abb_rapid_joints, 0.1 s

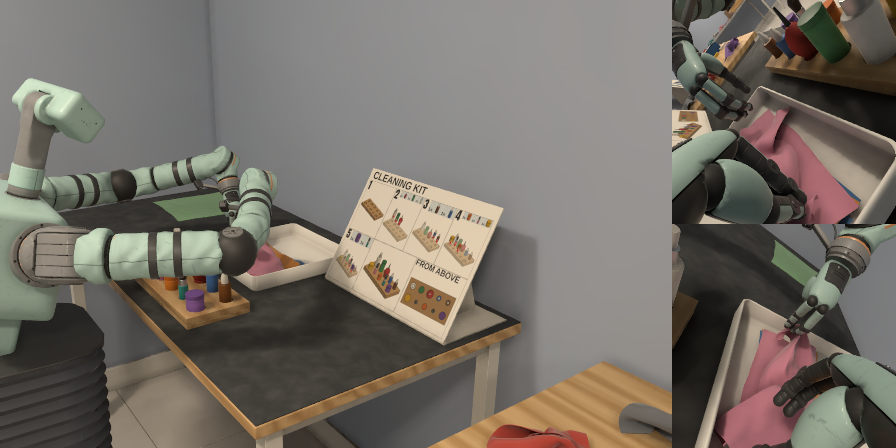R joints 94 53 -57 90 117 -79 19, 598 -63 883, -10 0 -99, 48 87 -5, 36, tips 13 15 104, 18 63 105, 3 64 106. L joints 91 42 -46 62 136 -104 -31, 642 104 860, 4 1 -100, 18 98 1, 0, tips 12 -34 105, 18 -38 104, 3 -39 107. Torso joints 111. Base. Camera -127 -1452 1461, 55 77 -32, 82 -58 0
T_ROB_R: MoveAbsJ [94.2,53.0,-57.2,90.0,117.2,-78.9,19.0], vmax, fine, tool0;
T_ROB_R: g_MoveTo 36.2;
T_ROB_R: Set_thumb [13.2,14.9,104.4];
T_ROB_R: Set_index [17.9,63.5,105.0];
T_ROB_R: Set_middle [3.5,63.9,105.7];
T_ROB_L: MoveAbsJ [91.0,42.2,-46.2,62.1,136.4,-104.2,-31.0], vmax, fine, tool0;
T_ROB_L: g_MoveTo 0.0;
T_ROB_L: Set_thumb [11.6,-34.0,105.0];
T_ROB_L: Set_index [17.8,-38.0,104.1];
T_ROB_L: Set_middle [2.7,-39.4,106.6];
Set_torso [110.5];
Set_base [0.0,0.0,0.0];

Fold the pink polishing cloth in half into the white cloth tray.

T_ROB_R: MoveAbsJ [93.4,50.8,-55.5,86.1,122.6,-82.1,9.4], vmax, fine, tool0;
T_ROB_R: Set_thumb [13.1,14.0,104.0];
T_ROB_R: Set_middle [3.5,63.8,105.7];
T_ROB_L: g_MoveTo 0.2;
T_ROB_L: Set_thumb [14.1,-46.2,100.8];
T_ROB_L: Set_index [16.9,-32.3,101.6];
T_ROB_L: Set_middle [3.7,-34.1,103.7];
Set_base [0.0,-0.2,0.0];
